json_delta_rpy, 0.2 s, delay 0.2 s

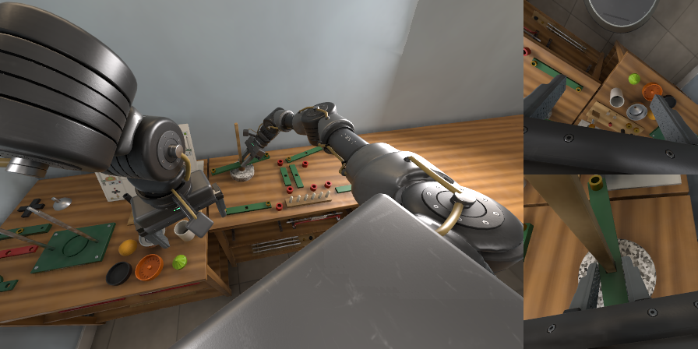R 671 -287 77, 12 70 -71, 99 -16 0, 29. L 317 -8 352, 0 0 -100, 0 100 0, 110. Camera 116 -42 691, 54 -35 -76, -54 -84 0

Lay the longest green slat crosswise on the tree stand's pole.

{"right": {"position": {"x": -9.9, "y": -2.2, "z": 0.8}, "grip": 0.16}}
